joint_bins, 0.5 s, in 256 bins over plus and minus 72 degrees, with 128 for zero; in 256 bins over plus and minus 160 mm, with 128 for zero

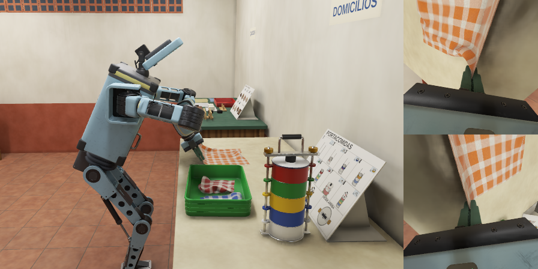R joints 111 37 -113 136 41 -89 19, 410 -160 41, 49 -11 -86, 87 -2 50, 2. L joints 107 27 -106 129 42 -93 16, 423 98 43, 51 9 -86, -86 3 -51, 2. Torso joints 413. Base. Camera 264 -1730 580, 9 96 -25, 100 -9 0

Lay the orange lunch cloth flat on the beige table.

124 126 123 132 119 124 135 13 124 127 124 132 120 125 134 1 128 128 128 128
